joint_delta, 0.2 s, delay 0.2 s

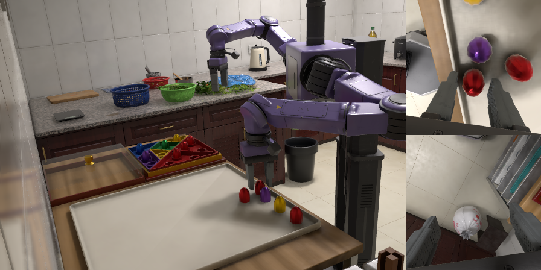R joints 150 61 46 123 85 104 -140, 400 -245 200, 0 0 -100, 36 93 0, 94. L joints 109 118 65 141 -66 -111 -16, 285 399 38, 0 0 -100, 98 21 0, 42. Torso joints 726. Base. Camera 348 1365 502, 8 -95 -31, -99 -6 -8

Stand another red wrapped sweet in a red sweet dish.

L500497505503507495507483 B500500500
